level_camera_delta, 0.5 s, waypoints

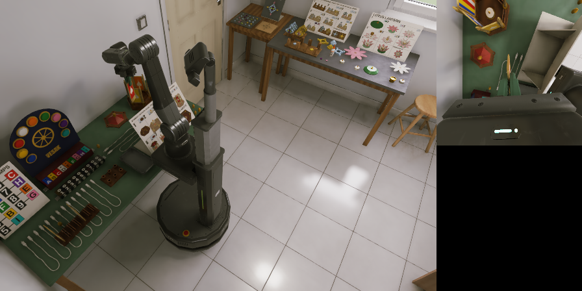R -522 1127 1371, -1 100 -1, 97 0 -22, 3. Base. Camera 1469, 1 78 62, 100 -1 0

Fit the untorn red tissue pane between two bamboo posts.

R541491664501532499497 B500500500
